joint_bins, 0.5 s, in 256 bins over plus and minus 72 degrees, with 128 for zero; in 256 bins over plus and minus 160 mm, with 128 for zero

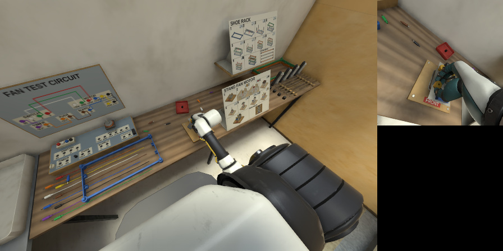R joints -4 15 111 9 -70 11, 422 -302 895, -1 0 -100, 100 -9 -1, 15, tips 14 32 124, 24 62 125, 6 62 125, -10 41 57, -22 41 52. Torso joints 459. Base. Head -29 55. Camera 53 -37 1553, 50 -28 -82, -49 -87 0

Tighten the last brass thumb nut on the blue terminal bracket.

139 156 116 207 119 43 56 128 125 128 128 130 128 128 130 128 128 128 128 128 128 128 128 128 128 128 128 128
